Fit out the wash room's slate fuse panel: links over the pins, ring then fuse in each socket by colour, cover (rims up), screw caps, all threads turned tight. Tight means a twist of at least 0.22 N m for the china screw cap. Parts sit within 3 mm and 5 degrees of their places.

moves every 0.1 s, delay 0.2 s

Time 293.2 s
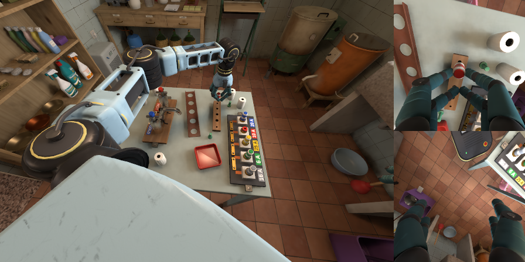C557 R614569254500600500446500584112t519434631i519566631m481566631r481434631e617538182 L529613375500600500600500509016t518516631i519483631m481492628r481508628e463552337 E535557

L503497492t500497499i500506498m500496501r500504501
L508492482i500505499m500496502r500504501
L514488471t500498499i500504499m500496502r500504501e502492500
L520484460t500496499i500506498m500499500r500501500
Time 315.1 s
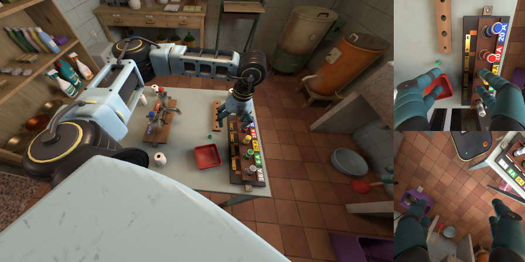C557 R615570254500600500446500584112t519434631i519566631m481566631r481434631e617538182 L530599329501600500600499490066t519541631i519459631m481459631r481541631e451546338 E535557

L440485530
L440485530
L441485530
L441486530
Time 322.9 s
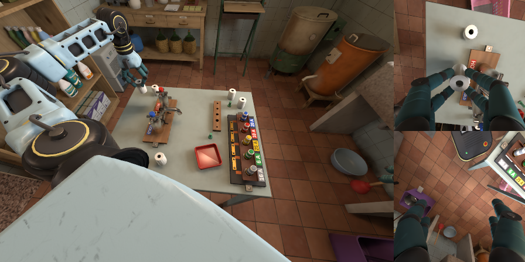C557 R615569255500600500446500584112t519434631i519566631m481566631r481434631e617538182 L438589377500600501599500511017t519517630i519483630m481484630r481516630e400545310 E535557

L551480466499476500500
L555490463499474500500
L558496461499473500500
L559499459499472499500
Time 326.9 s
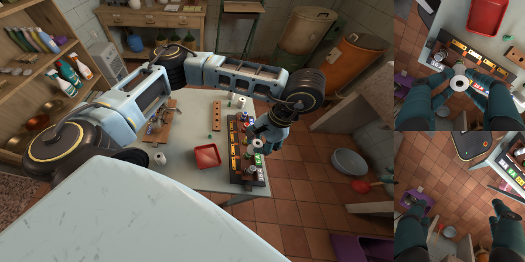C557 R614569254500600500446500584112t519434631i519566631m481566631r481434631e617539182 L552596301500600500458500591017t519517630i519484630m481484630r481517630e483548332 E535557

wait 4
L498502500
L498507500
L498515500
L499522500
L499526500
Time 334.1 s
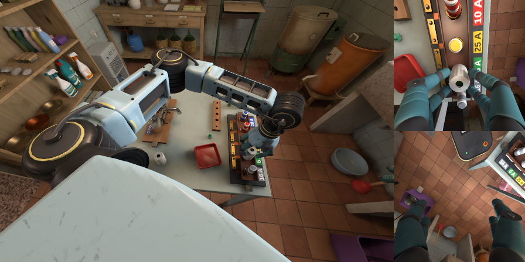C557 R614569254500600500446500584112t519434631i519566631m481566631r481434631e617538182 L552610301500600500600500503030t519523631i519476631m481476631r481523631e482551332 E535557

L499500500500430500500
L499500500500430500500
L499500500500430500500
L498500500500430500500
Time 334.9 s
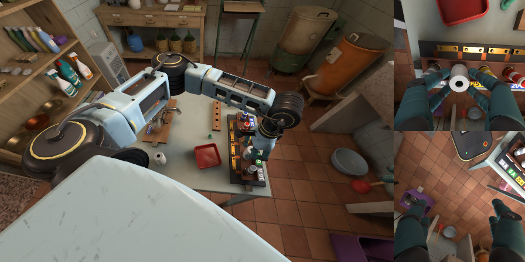C557 R614569254500600500446500584112t519434631i519566631m481566631r481434631e617538182 L552610301500600500487500599030t519523631i519476631m481476631r481523631e482553332 E535557

hold
hold
Lt500495500i500505500m500505500r500495500
Li500510500r500491500
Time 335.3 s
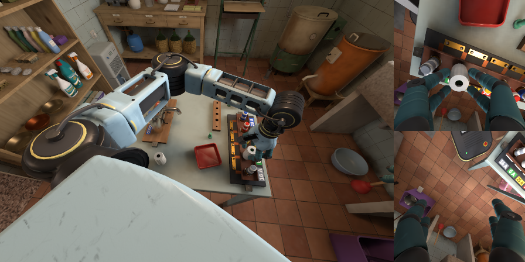C557 R614569254500600500446500584112t519434631i519566631m481566631r481434631e617538182 L552610301500600500474500597030t519523631i519476631m481476631r481523631e482553332 E535557

Lt500495500i500504500m500505500r500496500
Lt500495500i500504500m500505500r500496500
Li500499500m500505500r500501500
Lt500498499i500503499m500502499r500498499
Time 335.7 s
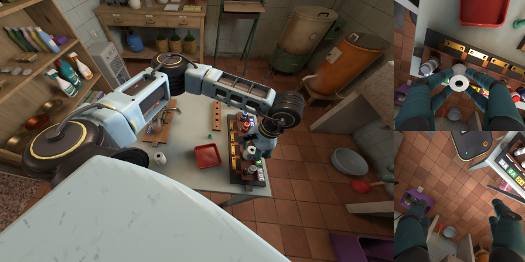C557 R614569254500600500446500584112t519434631i519566631m481566631r481434631e617538182 L552610301500600500475500597019t519517631i519481631m481482631r481518631e482553332 E535557

Lt500495498i500510497m500508497r500491497
Lt500491496i500516494m500514494r500485495
L499500499500502500500t500490496i500517494m500516494r500484494
L499500499500512500500
L498499499500525500500
L498499500500542500500
L498500500500556500500
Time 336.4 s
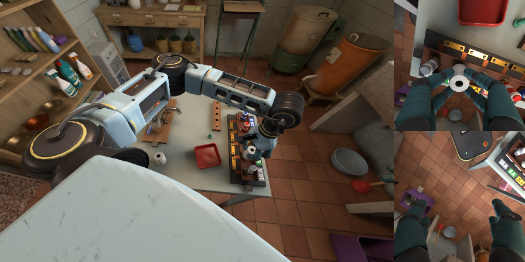C557 R614569254500600500446500584112t519434631i519566631m481566631r481434631e617538182 L552610301500600500483500598015t519515630i519484631m481484630r481515630e482553332 E535557

L498500500500565500500t499492497i500513494m500512495r500487495
L498499500500568500500t499491497i500515494m500514495r500486495
L499499500500569500500
L499499500500569500500r500486494
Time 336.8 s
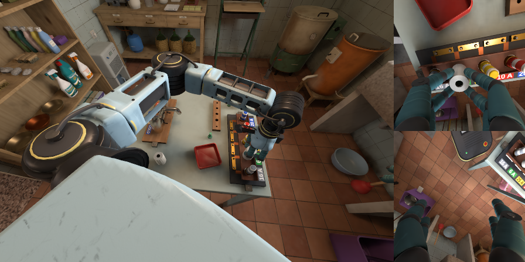C557 R614569254500600500446500584112t519434631i519566631m481566631r481434631e616538182 L552610301500600500548500588015t519515630i519484630m481484630r481516630e482552332 E535557

L498499500500569499500
L498500500500569499500
L498500500500568500500
L499499500500568500500
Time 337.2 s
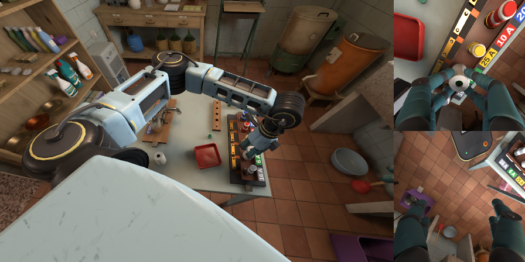C557 R614569255500600500446500584112t519434631i519566631m481566631r481434631e617538182 L552610301500600500599500513015t519515630i519484630m481484631r481516630e482552332 E535557

L499499500500569500500
L498499500500569500500
L498500500500569500500
L498500500499569500500
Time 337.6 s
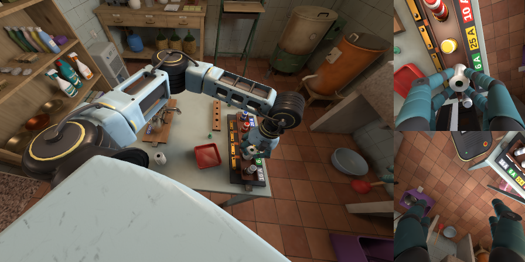C557 R614569255500600500446500584112t519434631i519566631m481566631r481434631e617538182 L552610301500600500582500443015t519515630i519484630m481484631r481516630e483551332 E535557

L498499500499569500500
L498499500499569500500
L499499500500569499500e500496500
L499499500500569499500
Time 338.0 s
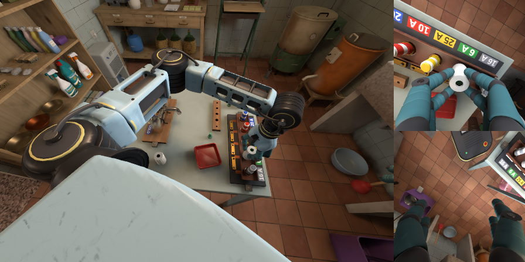C557 R614569255500600500446500584112t519434631i519566631m481566631r481434631e617538182 L552610301499600500513500401015t519515630i519484630m481484631r481516630e482550332 E535557

L499499500500569500500
L499500500500568500500
L499499500500568500500
L498499500499569500500
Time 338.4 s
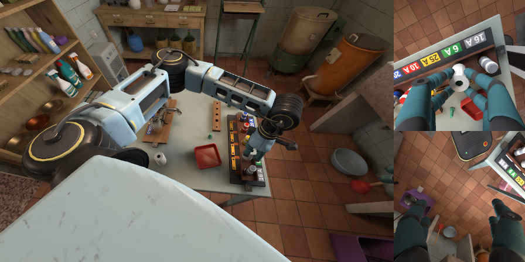C557 R614570255500600500446500584112t519434631i519566631m481566631r481434631e617539182 L552611301500600500435500424015t519515630i519484630m481484631r481516630e483550332 E535557

L499499500500569500500
L499499500500565500500
L499499500500546500500
hold
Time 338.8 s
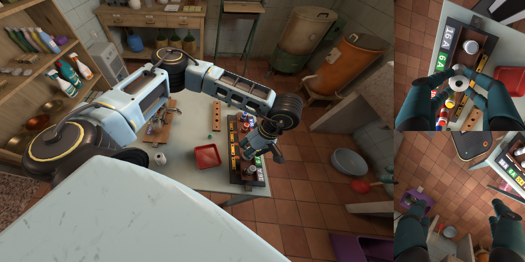C557 R614570255500600500446500584112t519434631i519566631m481566631r481434631e617539182 L552611301500600500400500497015t519515630i519484630m481484631r481516630e482550332 E535557

hold
hold
hold
L498499500500495500500t500493498i500511496m500510496r500489496
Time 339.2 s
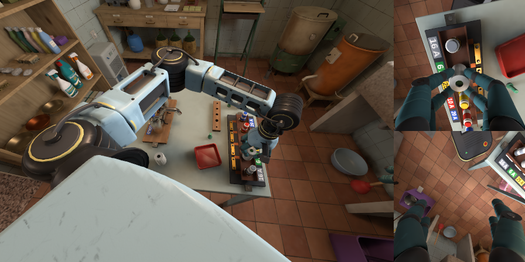C557 R614570255500600500446500584112t519434631i519566631m481566631r481434631e617539182 L552612301500600500404500527015t519515630i519484630m481484631r481516630e483550332 E535557

L498499500500487500500t500498499i500504499m500504499r500496499
L498499500500468500500t500501500i500499500m500499500r500501500
L499499499500449500500t500503500i500497500m500497500r500503500
L499500499500436500500t500505500i500495500m500495500r500505500
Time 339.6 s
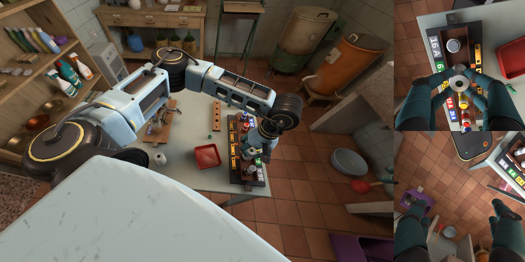C557 R614570255500600500446500584112t519434631i519566631m481566631r481434631e617539182 L552611301500600500402500518017t519516631i519483631m481483631r481516630e482550332 E535557

L499500499500431500500t500506500i500494500m500494500r500507500
L498500500500430500500i500494500r500507500
L498499500501430500500i500498500m500498500r500504500
L498499500501430500500r500501500e500500500
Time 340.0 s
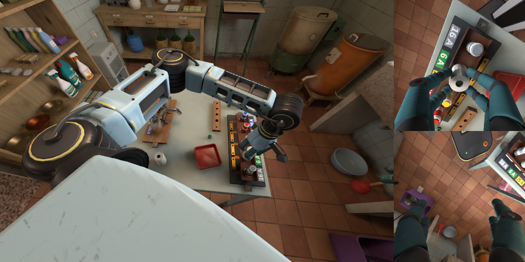C557 R614570254500600500446500584112t519434631i519566631m481566631r481434631e617539182 L552611301500600500423500437030t519523631i519477631m481477631r481523631e483551332 E535557

L499500499501430500500
L499500499500430499500
L499500499500430499500
L498499500500429500500
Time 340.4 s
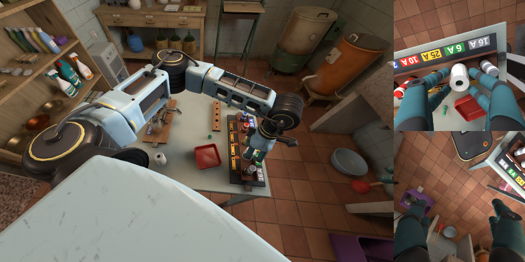C557 R614570254500600500446500584112t519434631i519566631m481566631r481434631e617539182 L552612301499600500486500401031t519523631i519476631m481477631r481524631e483551332 E535557

L498499500500429500500
L499499500500429500500
L499500500501430500500e500500500
L499500500501430500500
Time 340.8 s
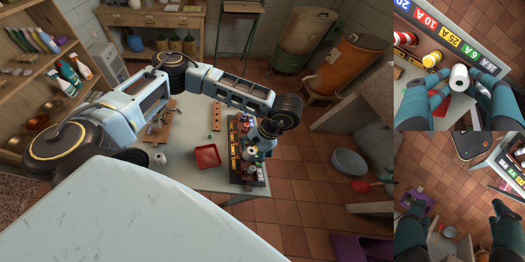C557 R614570254500600500446500584112t519434631i519566631m481566631r481434631e617539182 L552611301500600500566500425031t519523631i519476631m481477631r481524631e482552332 E535557

L499500500501430500500
L499499499500430500500
L498499499500430500500
L498499500500429500500
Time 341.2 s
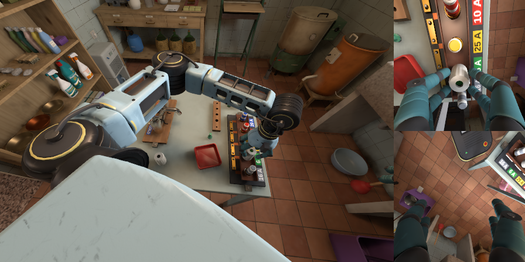C557 R614570254500600500446500584112t519434631i519566631m481566631r481434631e617539182 L552612301500600500600500501031t519523631i519476631m481477631r481524631e482552332 E535557

L498500500500429500500
L499500500500430500500
L499500500500430500500
L499499500500430500500
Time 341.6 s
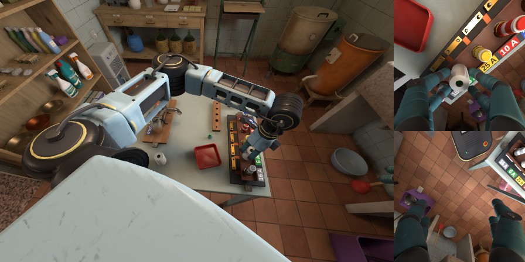C557 R614570254500600500446500584112t519434631i519566631m481566631r481434631e617539182 L552612301500600500564500577031t519523631i519476631m481477631r481524631e482554332 E535557

L499499499500433500500
L498500499500453500500
hold
hold
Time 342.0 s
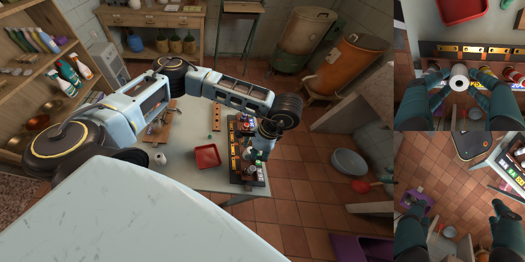C557 R614570254500600500446500584112t519434631i519566631m481566631r481434631e617539182 L552611301500600500487500599031t519523631i519476631m481477631r481524631e482555332 E535557

L499499500
L499499500500500500500
Lt499495500i500505500m500505500r500495500
Lt499491500i500510500r500490500
L498499500500502500500t500496500i500504500m500505500
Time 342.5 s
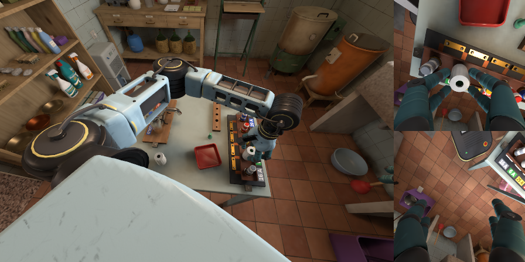C557 R614570254500600500446500584112t519434631i519566631m481566631r481434631e617539182 L552612301500600500475500597030t519523631i519477631m481477631r481524631e482556332 E535557

L498500500500512500500t500501500i500505500m500505500r500496500e502494500
L499500499500525500500i500499500m500502500r500502500
L499500499500542500500t500495499i500507498m500506498r500494498
L498499500500556500500t500491498i500512496m500510496r500488496
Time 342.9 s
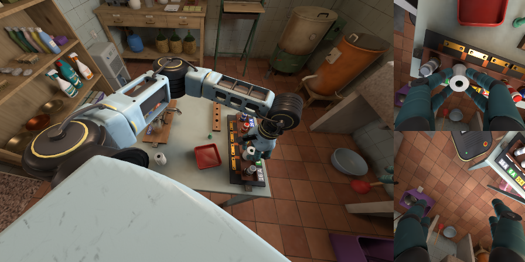C557 R614570254500600500446500584112t519434631i519566631m481566631r481434631e617539182 L552611301500600500483500599021t519519631i519482631m481482631r481518631e482554332 E535557

L498499500500564499500t500490497i500514495m500511495r500486495
L498499500500567499500t500491497i500515494m500513495r500486495
L498499500500568500500t500490496i500517493m500514494r500485494
L498499500500569500500
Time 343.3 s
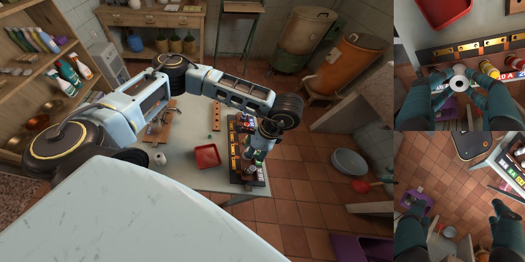C557 R614569254500600500446500584112t519434631i519566631m481566631r481434631e616539182 L552611301500600500548500588017t519516631i519483631m481484630r481516630e482553332 E535557

L499499500500569500500
L499499500500569499500m500513495
L499499500500569499500
L499499500500569500500
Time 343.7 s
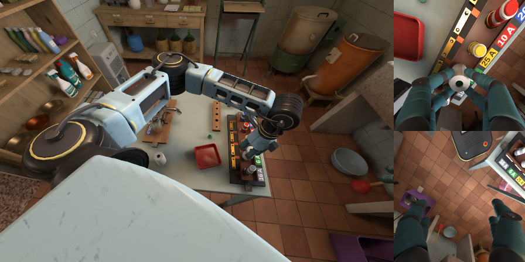C557 R614569254500600500446500584112t519434631i519566631m481566631r481434631e616539182 L552611301500600500597500523016t519516630i519484631m481485630r481516630e482552332 E535557

L499499500500569500500
L499499500500568500500
L499499500499568500500
L499499500499569500500
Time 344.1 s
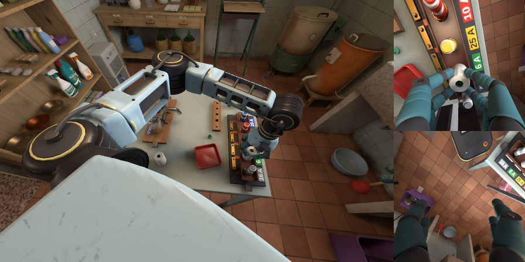C557 R614569255500600500446500584112t519434631i519566631m481566631r481434631e617539182 L552612301500600500582500443016t519516630i519484631m481485630r481516630e483551332 E535557

L499499500499569500500
L499499500500569499500
L499499500500569499500
L499499500500569500500
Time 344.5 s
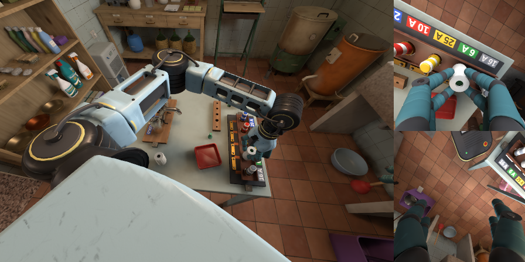C557 R615569255500600500446500584112t519434631i519566631m481566631r481434631e617539182 L552612301500600500503500400016t519516630i519484631m481485630r481516630e483551332 E535557

L500499500500568500500
L500499500500568500500
L499499499499569500500
L499499499499569500500
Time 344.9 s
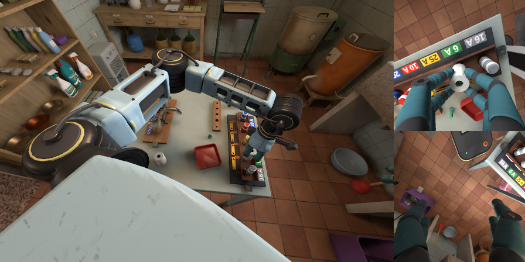C557 R615569254500600500446500584112t519434631i519566631m481566631r481434631e617539182 L552612301500600500435500424016t519516630i519484631m481485630r481516630e483550332 E535557

L499499499500569500500
L499499499500565500500
L499499499500546500500
hold
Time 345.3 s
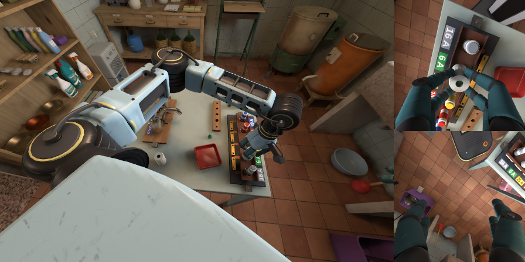C557 R615569254500600500446500584112t519434631i519566631m481566631r481434631e617539182 L552612301500600500400500497016t519516630i519484631m481485630r481516630e483550332 E535557

hold
hold
Lt499495498i501511496m501508497r501490496
Lt499496499i501508497m501506498r501493497
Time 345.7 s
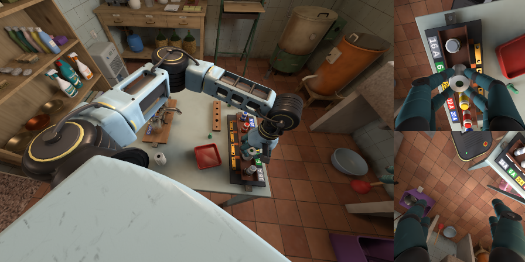C557 R614569254500600500446500584112t519434631i519566631m481566631r481434631e617539182 L552612301500600500404500527016t519516630i519484631m481485630r481516630e483550332 E535557

L499498499500495500500t500498499i500503499m500502499r500497499
L499498499500488500500t501500500i500499500m500499500r500501500
L499499499500469500500t500502500i500497500m500497500r500503500
L499499499500450500500t500504500i500495500m500496500r500504500
L498499500501437500500
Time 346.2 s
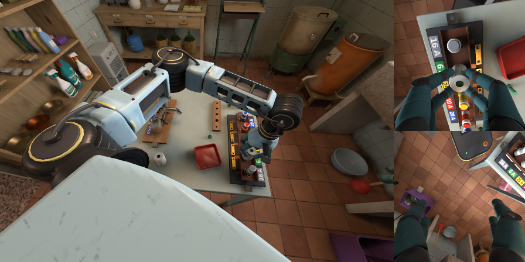C557 R614569254500600500446500584112t519434631i519566631m481566631r481434631e617539182 L552612301500600500402500518019t519518631i519483631m481483630r481518631e483550332 E535557

L498499500501432500500m500498500
L498500500500431500500r500501500e500499500
L498500500500430499500t500501500i500499500m500498500r500502500
L498500500500431500500i500499500
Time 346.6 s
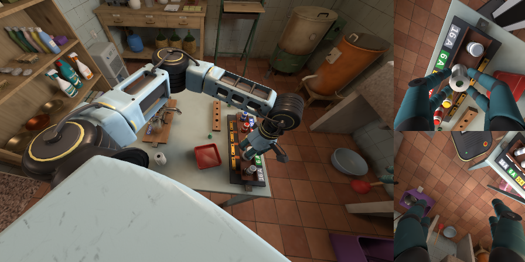C557 R614569254500600500446500584112t519434631i519566631m481566631r481434631e617539182 L552611301499600500416500446027t519521631i519478631m481480630r481521631e483550332 E535557

L498499500501431500500t500501500i500499500m500498500
L499499500500431500500i500499500
L499499500501431500500t499501500r500501500
L499500500500431500500
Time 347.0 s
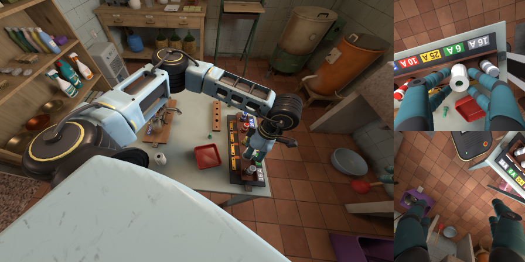C557 R614570254500600500446500584112t519434631i519566631m481566631r481434631e617539182 L552612301500600500484500401029t519522631i519477631m481478630r481523631e483551332 E535557

L498500500500431500500
L498500499500430500500
L498499499501430500500
L499499500501431500500
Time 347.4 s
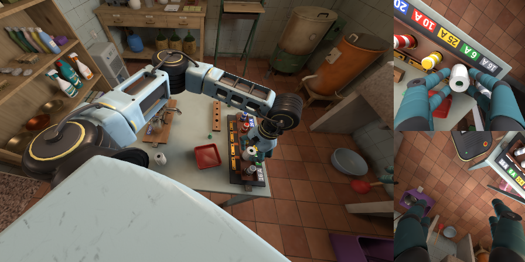C557 R614570254500600500446500584112t519434631i519566631m481566631r481434631e617539182 L552612301500600499563500423030t518523631i519477631m481477631r481523631e482552332 E535557

L499499500501431500500
L499500500500431500500
L499500500500431500500
L498500500500431500500
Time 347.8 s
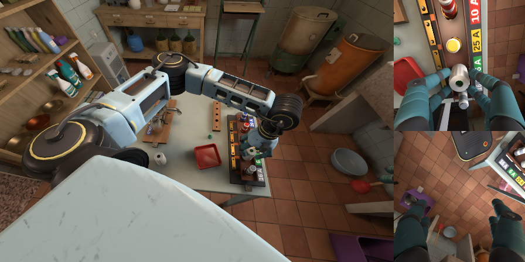C557 R614570254500600500446500584112t519434631i519566631m481566631r481434631e617539182 L552612301500600500600500496030t518523631i519477631m481477631r481524631e482553332 E535557

L498500499501431500500
L498499499501431500500e500501500
L499499499500431500500
L499499500500431500500
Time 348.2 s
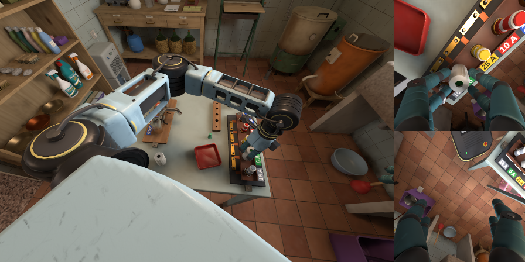C557 R614570254500600500446500584112t519434631i519566631m481566631r481434631e617539182 L552612301500600500569500572030t518523631i519477631m481477631r481524631e482554332 E535557

L499500500500434500500
L499500500500454500500
L499500500500476500500
hold
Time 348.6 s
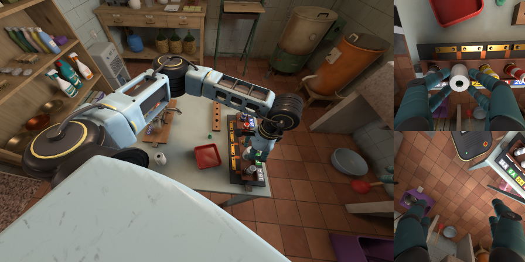C557 R614570254500600500446500584112t519434631i519566631m481566631r481434631e617539182 L552612301500600500495500600030t518523631i519477631m481477631r481524631e482555332 E535557

hold
hold
Lt500495500i500505500m500505500r500495500
Lt500491500m500509500r500490500
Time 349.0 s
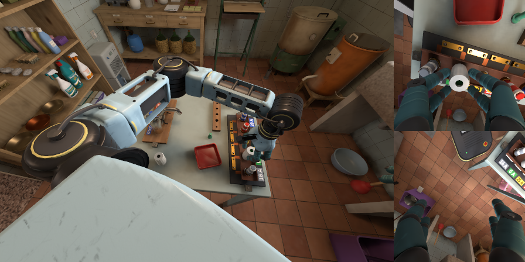C557 R614570254500600500446500584112t519434631i519566631m481566631r481434631e617539182 L552612301500600500482500598030t518523631i519477631m481477631r481523631e482555332 E535557

Lt500496500m500504500r500496500
Lt500501500i500505500r500495500
Lt500498499i500504499m500503499r500497499
Lt500492498i500510497m500510497r500490497
Lt500488496i500515494m500516494r500485494
